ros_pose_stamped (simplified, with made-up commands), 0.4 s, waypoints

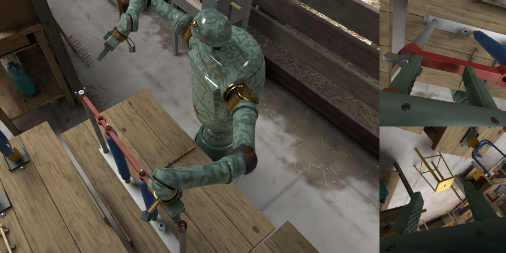R 521 -270 531, 73 -5 -68, 41 83 39, 60. L 490 533 513, -1 2 -100, 27 -96 -2, 61. Base. Camera 567 871 1443, -23 -54 -81, -92 39 1
right_pose: {position: {x: 0.5215, y: -0.2700, z: 0.5305}, orientation: {x: 0.277, y: 0.873, z: 0.097, w: 0.390}}
right_gripper: {position: 0.0601}
left_pose: {position: {x: 0.4896, y: 0.5334, z: 0.5129}, orientation: {x: -0.991, y: -0.135, z: 0.002, w: 0.010}}
left_gripper: {position: 0.0614}
base: {forward: 0.0000, left: 0.0000, turn_left: 0.000}

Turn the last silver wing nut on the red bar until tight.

right_pose: {position: {x: 0.5219, y: -0.2704, z: 0.5306}, orientation: {x: 0.278, y: 0.872, z: 0.097, w: 0.390}}
left_pose: {position: {x: 0.4628, y: 0.5317, z: 0.5189}, orientation: {x: -0.991, y: -0.136, z: 0.004, w: 0.005}}
left_gripper: {position: 0.0610}
base: {forward: -0.0002, left: -0.0001, turn_left: 0.000}
